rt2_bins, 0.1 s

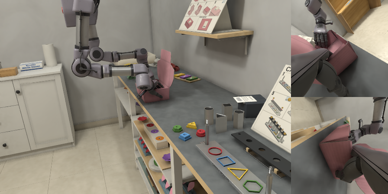R 382 -126 832, 69 11 -72, -3 99 12, 17, tips 14 40 123, 23 72 125, 5 71 125, -13 69 121, -33 71 109. L 354 114 816, 10 -2 -99, 4 100 -2, 96, tips 15 12 123, 25 -99 126, 5 -106 125, -16 -106 122, -39 -101 104. Base. Camera 49 -1466 1318, 17 93 -33, 98 -21 -8

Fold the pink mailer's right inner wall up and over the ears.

0 129 128 129 136 127 128 251 127 125 130 129 130 129 128 128 128 128 128 128 128 128 128 128 128 128 128 128 128 0 128 128 128 128 128 128 128 128 128 128 128 128 128 128 128 128 128 128
